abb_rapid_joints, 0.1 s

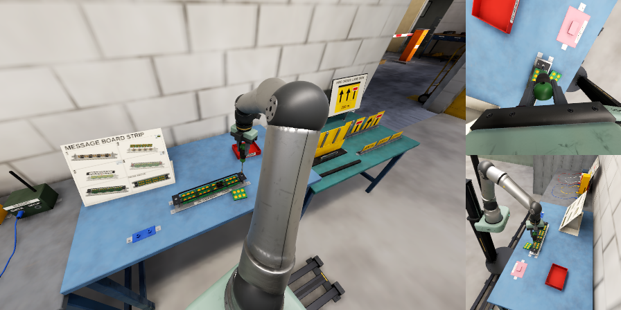R joints 58 23 30 98 -14 62 -128, 453 -288 224, 0 -1 -100, -97 -25 0, 31. Torso joints 554. Base. Camera 0 101 714, 61 -44 -66, -59 -81 0
MoveAbsJ [58.3,23.1,30.4,98.0,-13.6,62.2,-128.3], vmax, fine, tool0;
g_MoveTo 31.0;
Set_torso [554.0];
Set_base [0.0,0.0,0.0];

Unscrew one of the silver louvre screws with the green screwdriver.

MoveAbsJ [58.2,23.4,30.3,98.0,-13.7,62.0,-128.4], vmax, fine, tool0;
g_MoveTo 21.6;
Set_base [0.1,0.1,0.0];
